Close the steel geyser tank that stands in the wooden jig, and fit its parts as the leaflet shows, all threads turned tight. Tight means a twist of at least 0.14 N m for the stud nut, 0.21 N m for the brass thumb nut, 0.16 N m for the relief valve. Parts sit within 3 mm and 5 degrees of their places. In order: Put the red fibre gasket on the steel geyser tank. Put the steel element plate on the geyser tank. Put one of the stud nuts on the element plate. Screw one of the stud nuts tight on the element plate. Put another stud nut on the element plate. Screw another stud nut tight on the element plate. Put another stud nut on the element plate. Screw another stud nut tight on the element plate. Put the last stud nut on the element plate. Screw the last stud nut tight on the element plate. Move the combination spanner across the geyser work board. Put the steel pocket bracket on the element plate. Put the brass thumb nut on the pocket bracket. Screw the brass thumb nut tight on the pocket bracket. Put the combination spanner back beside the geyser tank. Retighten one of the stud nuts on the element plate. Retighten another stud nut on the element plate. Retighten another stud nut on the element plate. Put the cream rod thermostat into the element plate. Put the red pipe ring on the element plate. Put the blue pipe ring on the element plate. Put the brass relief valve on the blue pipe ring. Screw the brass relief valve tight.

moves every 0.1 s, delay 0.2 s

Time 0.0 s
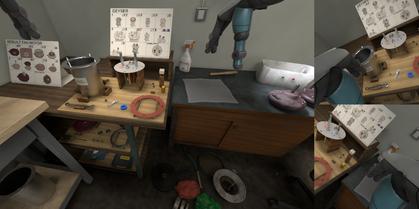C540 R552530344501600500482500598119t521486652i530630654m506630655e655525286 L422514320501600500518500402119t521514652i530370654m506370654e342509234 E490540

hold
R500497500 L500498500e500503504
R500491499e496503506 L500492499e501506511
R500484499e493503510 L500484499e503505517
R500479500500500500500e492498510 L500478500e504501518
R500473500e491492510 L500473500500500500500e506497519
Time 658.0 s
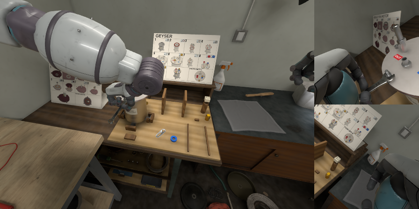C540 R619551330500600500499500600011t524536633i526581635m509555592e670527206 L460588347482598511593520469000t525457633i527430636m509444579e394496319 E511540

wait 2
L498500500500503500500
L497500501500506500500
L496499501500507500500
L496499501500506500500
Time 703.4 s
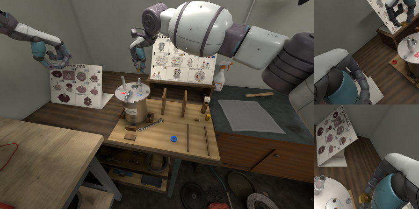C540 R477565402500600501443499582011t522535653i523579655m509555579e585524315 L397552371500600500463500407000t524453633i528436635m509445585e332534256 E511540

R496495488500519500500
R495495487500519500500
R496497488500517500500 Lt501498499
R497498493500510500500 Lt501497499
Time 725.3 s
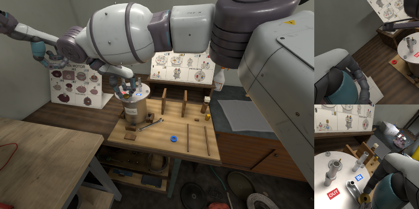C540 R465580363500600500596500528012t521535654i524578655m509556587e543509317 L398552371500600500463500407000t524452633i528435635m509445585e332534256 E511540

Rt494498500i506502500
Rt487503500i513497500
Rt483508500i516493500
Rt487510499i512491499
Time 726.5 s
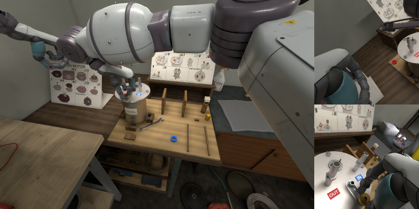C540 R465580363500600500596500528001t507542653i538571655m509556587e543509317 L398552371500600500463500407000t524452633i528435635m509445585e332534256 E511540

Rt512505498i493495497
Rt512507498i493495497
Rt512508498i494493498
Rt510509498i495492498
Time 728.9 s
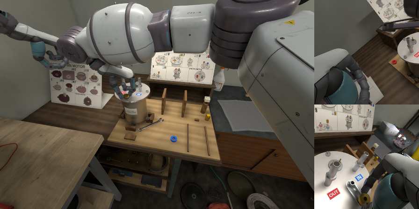C540 R465580363500600500596500528010t517536653i528577655m509556587e543509317 L398552371500600500463500407000t524452633i528435635m509445585e332534256 E511540

Rt503498500i498503500
Rt502495500i499505500
Rt499496500i501504500
Rt492499500i507501500
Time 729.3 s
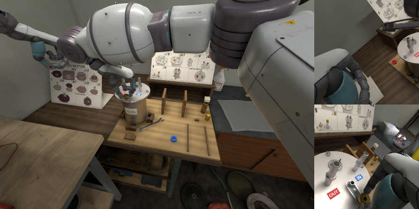C540 R465580363500600500596500528013t522534654i524580655m509556587e543509317 L398552371500600500463500407000t524452633i528435635m509445585e332534256 E511540

Rt485504500i514496500
Rt484508500i516492500
Rt489509499i511492499
Rt498509499i503492499
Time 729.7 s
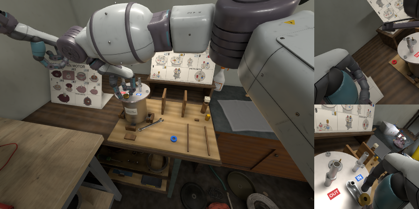C540 R465580363500600500596500528012t508535654i538578655m509556587e543509317 L398552371500600500463500407000t524452633i528435635m509445585e332534256 E511540

Rt505510499i496491498
Rt508510499i494490498
Rt508506500i495494499
Rt509505500i496495498
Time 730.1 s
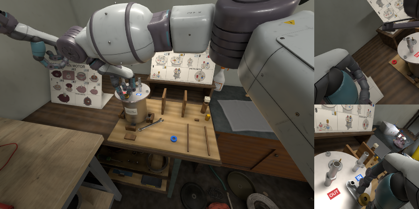C540 R465580363500600500596500528000t505543653i540570654m509556587e543509317 L398552371500600500463500407000t524452633i528435635m509445585e332534256 E511540

Rt510504500i495496498
Rt510504499i494496498
Rt512505498i493496497
Rt512506498i493495497
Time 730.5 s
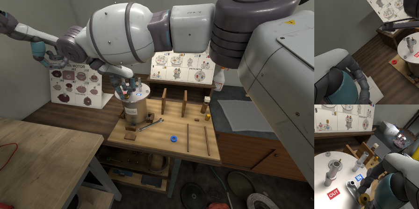C540 R465580363500600500596500528004t509540654i536573655m509556587e543509317 L398552371500600500463500407000t524452633i528435635m509445585e332534256 E511540

Rt512507498i493494498
Rt511508498i494493498
Rt510509498i496492498
Rt504499499i497502499
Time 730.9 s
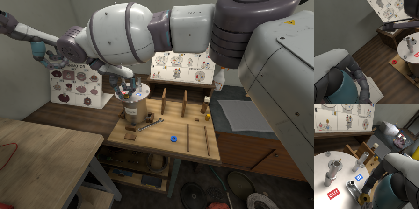C540 R465580363500600500596500528011t518536654i526578655m509556587e543509317 L398552371500600500463500407000t524452633i528435635m509445585e332534256 E511540

Rt503496499i499505499
Rt501496500i500505500
Rt495498500i505503500
Rt488502500i512498500
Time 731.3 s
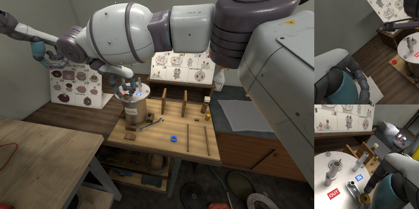C540 R465580363500600500596500528016t522532653i524582654m509556587e543509317 L398552371500600500463500407000t524452633i528435635m509445585e332534256 E511540

Rt483507500i515493500
Rt485509500i513491500
Rt494509500i506492500
Rt503510500i499491499
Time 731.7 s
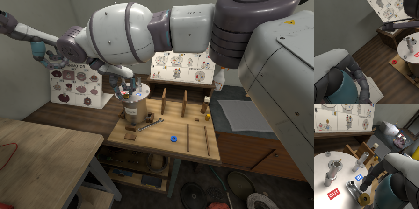C540 R465580363500600500596500528011t507535653i538578655m509556587e543509317 L398552371500600500463500407000t524452633i528435635m509445585e332534256 E511540

Rt508510499i494490498
Rt509506500
Ri495495498
Rt509504499i495495498
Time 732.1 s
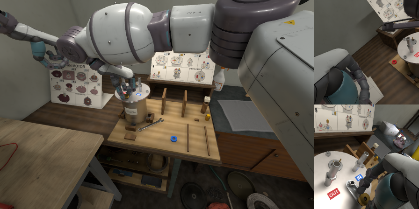C540 R465580363500600500596500528000t506543653i539570654m509556587e543509317 L398552371500600500463500407000t524452633i528435635m509445585e332534256 E511540

Rt510504499i494496498
Rt511505498i494496497
Rt512505498i493496497
Rt512507498i493495497
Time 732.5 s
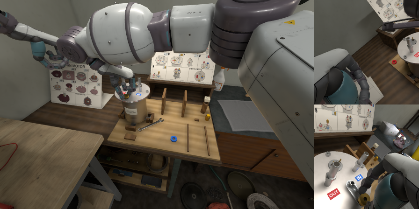C540 R465580363500600500596500528006t510539653i534574655m509556587e543509317 L398552371500600500463500407000t524452633i528435635m509445585e332534256 E511540

Rt512508498i494494498
Rt510509498i495492498
Rt506509498
Rt504505498i499496498
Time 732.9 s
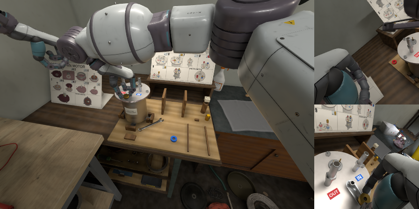C540 R465580363500600500596500528011t518536654i526578655m509556587e543509317 L398552371500600500463500407000t524452633i528435635m509445585e332534256 E511540

Rt502498499i500502499
Rt502496500i500505500
hold
hold
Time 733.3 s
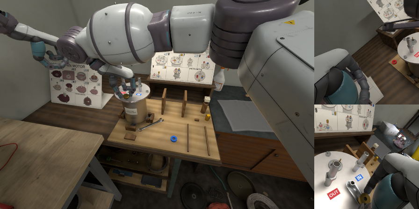C540 R465580363500600500596500528015t522533653i524581654m509556587e543509317 L398552371500600500463500407000t524452633i528435635m509445585e332534256 E511540

Rt500499500
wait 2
Rt499500500i499501500m500499504
Rm500498505
Ri499501500m500499505 Lt501498499i500502499m500500501
R500501500i500501500 Lt501494497i500505497
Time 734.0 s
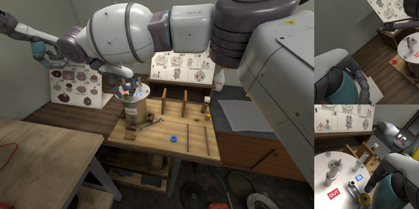C540 R465580363500600500596500528018t522531653i523584655m509554590e543509317 L398552371500600500463500407000t524452633i528435635m509445585e332534256 E511540

R500503500 Lt502490495i502508495m500500498
R500503500 Li502508495m500500496
Li501508496
Lm500500496
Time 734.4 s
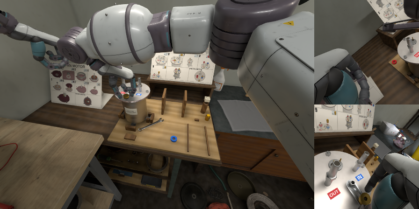C540 R465581363500600500596500528018t522531653i523585655m509554593e543509317 L398552371500600500463500407000t524451632i530436634m509445583e332534256 E511540

Lt501497498i500503499m500500497
Rt500502500 Lt501499499i500500501m500499497
Rt500505500i500497500 Lt501497499i500502499m500500501
Rt500506500i500496500 Lt502492497i501506497m500500502
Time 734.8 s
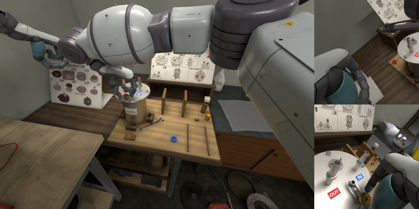C540 R465581363500600500596500528018t522531653i523585655m509554593e543509317 L398552371500600500463500407000t523452633i528436635m509445579e332534256 E511540

Ri500496500 Lt502490496i502508495m500500501
Rt500499499i501496500
Ri501496500 Lm500499499
Rt500502500i500499500
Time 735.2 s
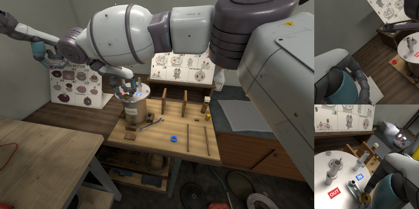C540 R465581363500600500596500528012t522535654i523581655m509554593e543509317 L398552371500600500463500407000t524450633i530436635m509445580e332534256 E511540

Rt500507499i500497499m500500499 Lm500500499
Rt501511498i501494498m500499496
hold
Rm500500496
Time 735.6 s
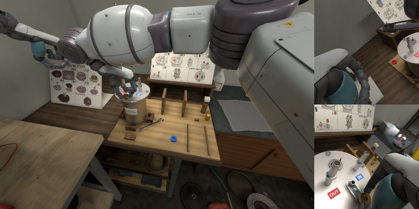C540 R465581363500600500596500528011t522535653i523579655m509554592e543509317 L398552371500600500463500407000t524450633i530436635m509444579e332534256 E511540

Rm500500496
Rm500500496
Rm500500496
hold
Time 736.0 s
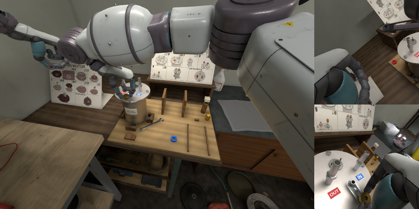C540 R465581363500600500596500528010t522536653i524579654m509554586e543509317 L398552371500600500463500407000t524450633i530436635m509444579e332534256 E511540

Rm500500496
hold
hold
Rm500501498
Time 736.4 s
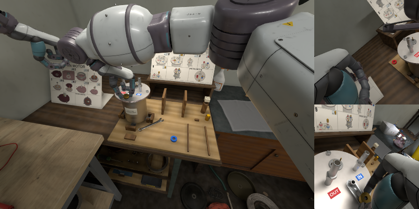C540 R465581363500600500596500528010t522536653i524579654m509554582e543509317 L398552371500600500463500407000t524450633i530436635m509444579e332534256 E511540

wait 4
Rt501507498m500500501
Rt500497500i500503500m500500502
Rt499495500i501505500m500500503
Rt494497500i506503500m500500504
Rt487502500i512498500
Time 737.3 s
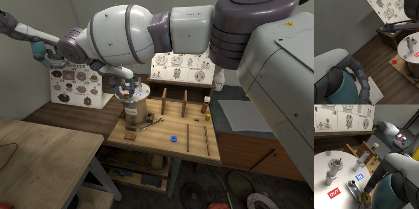C540 R465581363500600500596500528015t521533653i524582654m509555581e543509317 L398552371500600500463500407000t524450633i530436635m509444579e332534256 E511540

Rt483508500i515493500m500500503
R500500500t486509500i513491500
Rt495509500i505492500m500500502
Rt504510500i498491499
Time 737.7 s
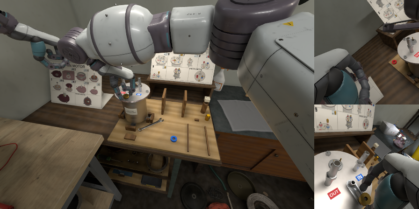C540 R465581363500600500596500528007t504538653i541577655m509555585e543509317 L398552371500600500463500407000t524450633i530436635m509444579e332534256 E511540

Rt509510499i494490497m500500501
Rt509506500i495493498m500500501
Ri496496499
Rt509504499i495496498
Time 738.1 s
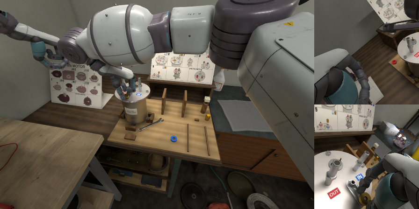C540 R465581363500600500596500528000t505544653i539570654m509555586e543509317 L398552371500600500463500407000t524450633i530436635m509444579e332534256 E511540

Rt511504499i494497498
Rt512504498i493497497m500500501
Rt513505498i492496497
Rt513507498i492495498
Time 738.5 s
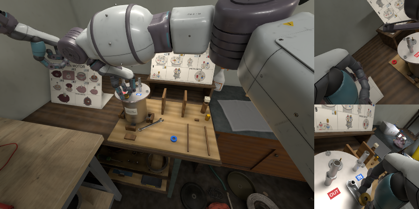C540 R465581363500600500596500528005t510539653i534574654m509555587e543509317 L398552371500600500463500407000t524450633i530436635m509444579e332534256 E511540

Rt513508498i494494498
Rt511510497i496493498
Rt506500499i497502500
Rt504498499i499504500
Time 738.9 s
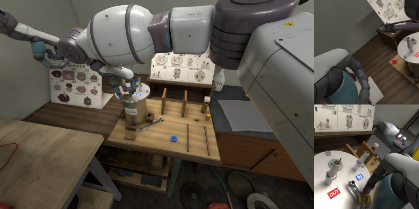C540 R465581363500600500596500528011t519535654i525578654m509555588e543509317 L398552371500600500463500407000t524450633i530436635m509444579e332534256 E511540

Rt502497500i499506500
Rt497498500i502504500
Rt489500500i509500500
Rt483505500i516494500
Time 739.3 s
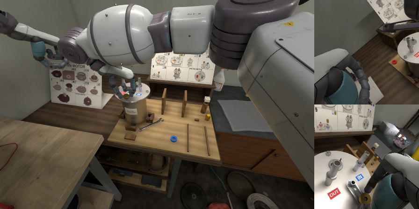C540 R465581363500600500596500528016t523532653i523583654m509555588e543509317 L398552371500600500463500407000t524450633i530436635m509444579e332534256 E511540

Rt483510500i516491500
Rt490510500i509491500
Rt500510500i501491499
Rt507510499i495490498
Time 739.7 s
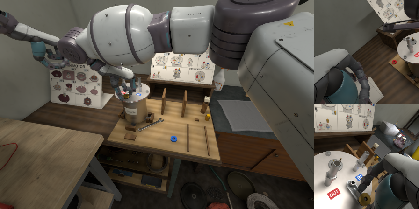C540 R465580363500600500596500528005t502540653i542575655m509555588e543509317 L398552371500600500463500407000t524450633i530436635m509444579e332534256 E511540

Rt509509499i494491497
Rt509505500i496495499
Rt509504500i496496498
Rt511504499i495497498
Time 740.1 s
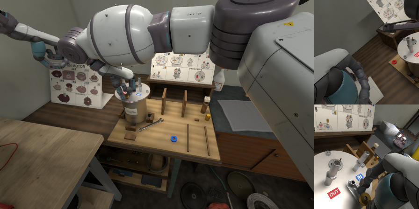C540 R465581363500600500596500528000t505544653i539570654m509555588e543509317 L398552371500600500463500407000t524450633i530436635m509444579e332534256 E511540

Rt511504499i493497498
Rt513504498i493497497
Rt513506498i492496498
Rt514507498i493494498
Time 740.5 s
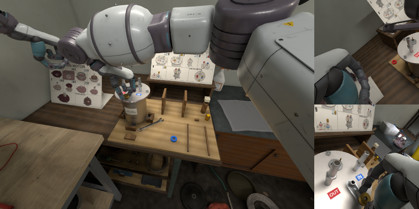C540 R465581363500600500596500528005t509539653i534574655m509555588e543509317 L398552371500600500463500407000t524450633i530436635m509444579e332534256 E511540

Rt512509498i494493498
Rt510510498
Rt504499499i498503500
Rt503496499i500506500
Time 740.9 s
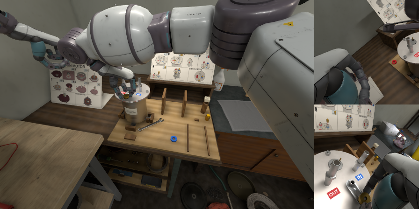C540 R465581363500600500596500529011t521535654i523578655m509555588e543509317 L398552371500600500463500407000t524450633i530436635m509444579e332534256 E511540

Rt500496500
Rt493499500i506502500
Rt485504500i514497500
Rt482509500i517492500
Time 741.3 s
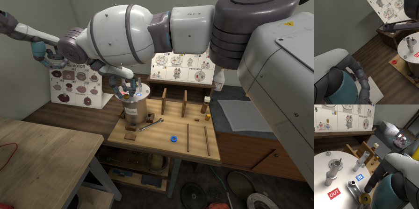C540 R465581363500600500596500528018t520531653i525583655m509555588e543509317 L398552371500600500463500407000t524450633i530436635m509444579e332534256 E511540

Rt487510500i512491500
Rt496510499i503491499
Rt505510499i497490498
Rt508510499i494490497
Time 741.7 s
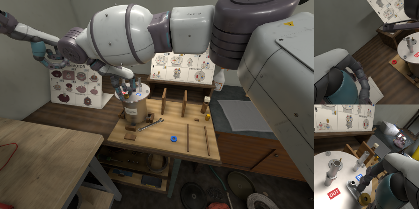C540 R465580363500600500596500528002t503542653i542574655m509555588e543509317 L398552371500600500463500407000t524450633i530436635m509444579e332534256 E511540

Rt509506500i495494498
Rt509505500i496495499
Rt509504499i495496498
Rt511504499i494496498
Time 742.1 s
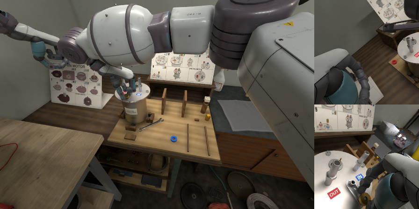C540 R465581363500600500596500528000t506543653i538571654m509555588e543509317 L398552371500600500463500407000t524450633i530436635m509444579e332534256 E511540

Rt513504499i493497498
Rt514505498i492496497
Rt514507498i493495498
Rt512509498i494493498
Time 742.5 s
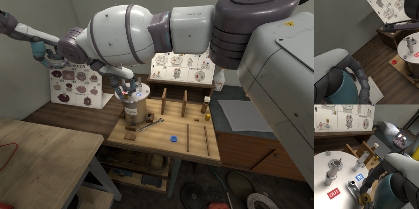C540 R465581363500600500596500528008t513537654i531576655m509555588e543509317 L398552371500600500463500407000t524450633i530436635m509444579e332534256 E511540

Rt510510497i497493498
R500500501t505500500i497502500
Rt503497499i499505500
Rt502496500i499505500
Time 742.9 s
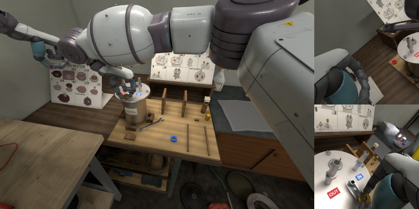C540 R465581363500600500596500529011t522535654i524578655m509555588e543509317 L398552371500600500463500407000t524450633i530436635m509444579e332534256 E511540

Rt496498500i503504500
Rt488501500i511499500
Rt482507500i517494500
Rt483510500i515491500
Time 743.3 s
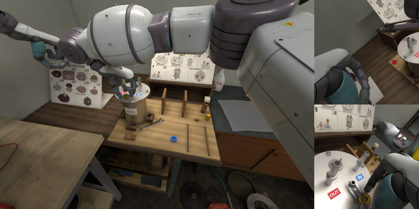C540 R465581363500600500596500528017t518532653i528583655m509555588e543509317 L398552371500600500463500407000t524450633i530436635m509444579e332534256 E511540

Rt492510499i507491499
Rt502510499i499491498
Rt508510499i494490498
Rt510506500
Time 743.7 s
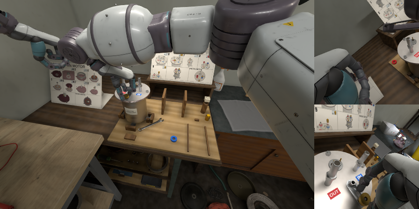C540 R465581363500600500596500528001t502542653i542573654m509555588e543509317 L398552371500600500463500407000t524450633i530436635m509444579e332534256 E511540

Ri496495499
Rt509504500i495496498
Rt510504499i494496498
Rt511504498i493496497
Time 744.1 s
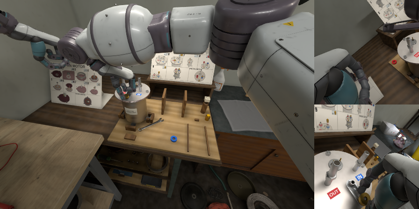C540 R465581363500600500596500528001t506542654i538572655m509555588e543509317 L398552371500600500463500407000t524450633i530436635m509444579e332534256 E511540

Rt513505498i493496497
Rt514507498i493495498
Rt513508498i493494498
Rt511509497
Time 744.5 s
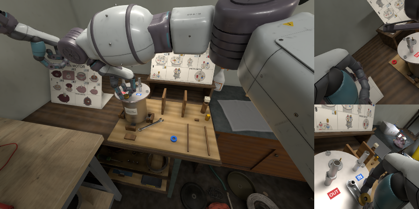C540 R465581363500600500596500528009t514537653i529576654m509555588e543509317 L398552371500600500463500407000t524450633i530436635m509444579e332534256 E511540

Rt506500499i497502500
Rt504498499i499504500
Rt503497500i499506500
Rt499497500i501504500
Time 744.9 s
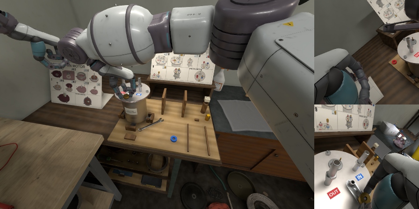C540 R465581363500600500596500528012t522534653i523579655m509555588e543509317 L398552371500600500463500407000t524450633i530436635m509444579e332534256 E511540

Rt491500500i508501500
Rt483505500i515496500
Rt482509500i517492500
Rt489510500i511491500
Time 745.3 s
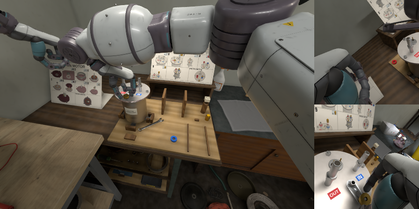C540 R465581363500600500596500528015t514533653i532582655m509555588e543509317 L398552371500600500463500407000t524450633i530436635m509444579e332534256 E511540

Rt498510500i502491499
Rt505510499i495490498
Rt508510499i493490497
Rt509505500i496495499
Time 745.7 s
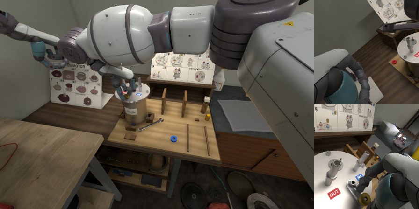C540 R465581363500600500596500528000t504544653i540570654m509555588e543509317 L398552371500600500463500407000t524450633i530436635m509444579e332534256 E511540

Rt509504500i496496499
Rt510504499i495496498
Rt511504499i494496498
Rt512505498i493496497
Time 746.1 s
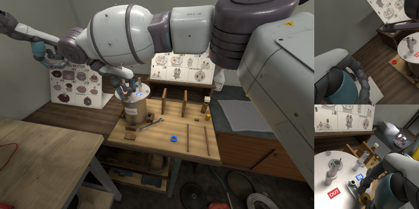C540 R465581363500600500596500528001t507542653i538572655m509555588e543509317 L398552371500600500463500407000t524450633i530436635m509444579e332534256 E511540

Rt513506498i492496497
Rt513507498i492495498
Rt512509498i494494498
Rt510510497
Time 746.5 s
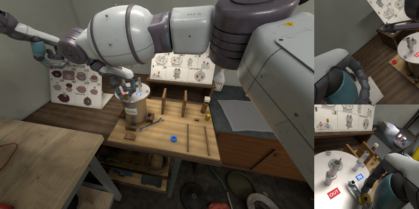C540 R465581363500600500596500528009t516536653i527577654m509555588e543509317 L398552371500600500463500407000t524450633i530436635m509444579e332534256 E511540

Rt505499499i498503500
Rt503497499i499506500
Rt501496500
Rt494498500i505503500
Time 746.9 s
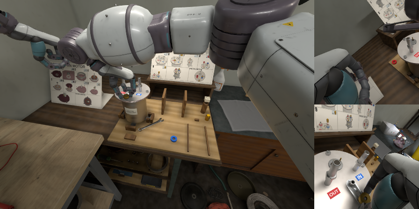C540 R465581363500600500596500528014t523533653i523580654m509555588e543509317 L398552371500600500463500407000t524450633i530436635m509444579e332534256 E511540

Rt486502500i513498500
Rt482508500i517493500
Rt485510500i514491500
Rt494510500i505491500
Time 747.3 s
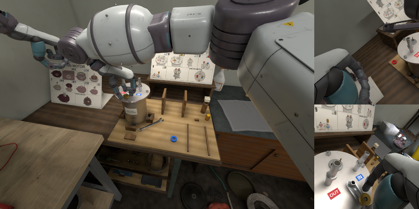C540 R465581363500600500596500528013t509534653i536580655m509555588e543509317 L398552371500600500463500407000t524450633i530436635m509444579e332534256 E511540

Rt504510500i498491499
Rt509510499i494490497
Rt509506500i495493498
Rt509505500i496495499
